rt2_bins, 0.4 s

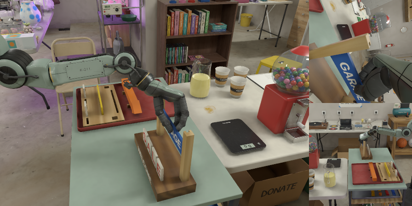R 335 -676 164, -43 -40 -81, 67 -74 1, 3, tips 20 43 148, 27 64 150, 6 64 150, -16 59 146. Base. Camera -287 -861 650, 79 33 -52, 39 -92 1

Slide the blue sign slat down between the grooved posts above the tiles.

0 128 128 115 128 128 128 255 128 128 128 128 128 128 128 128 128 128 128 128 128 128 128
